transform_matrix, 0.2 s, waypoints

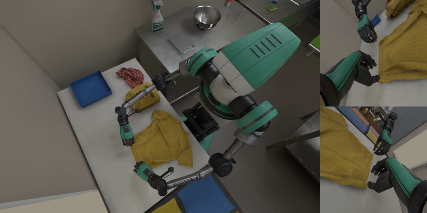R 598 -123 883, 17 21 -96, 14 96 23, 30, tips 15 24 125, 21 69 125, 4 69 125, -12 70 121, -27 71 109. L 619 69 875, 17 -21 -96, -16 96 -23, 29, tips 15 -25 125, 21 -69 125, 4 -69 125, -12 -69 122, -28 -72 109. Base. Camera 613 160 1916, -28 -34 -90, -83 55 5
right matrix: -0.976 0.143 0.167 0.598 0.176 0.962 0.207 -0.123 -0.131 0.232 -0.964 0.883; gripper: 0.030; thumb: 0.015 0.024 0.125; index: 0.021 0.069 0.125; middle: 0.004 0.069 0.125; ring: -0.012 0.070 0.121; little: -0.027 0.071 0.109
left matrix: -0.973 -0.160 0.165 0.619 -0.193 0.959 -0.206 0.069 -0.126 -0.232 -0.965 0.875; gripper: 0.029; thumb: 0.015 -0.025 0.125; index: 0.021 -0.069 0.125; middle: 0.004 -0.069 0.125; ring: -0.012 -0.069 0.122; little: -0.028 -0.072 0.109
base: 0.000 0.000 0.000

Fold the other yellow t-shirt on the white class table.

right matrix: -0.975 0.144 0.168 0.598 0.177 0.962 0.206 -0.123 -0.132 0.230 -0.964 0.883; gripper: 0.029; thumb: 0.015 0.025 0.125; index: 0.021 0.068 0.125
left matrix: -0.973 -0.162 0.167 0.619 -0.195 0.959 -0.204 0.070 -0.127 -0.231 -0.965 0.876; thumb: 0.015 -0.024 0.125; index: 0.021 -0.069 0.126; middle: 0.004 -0.069 0.126
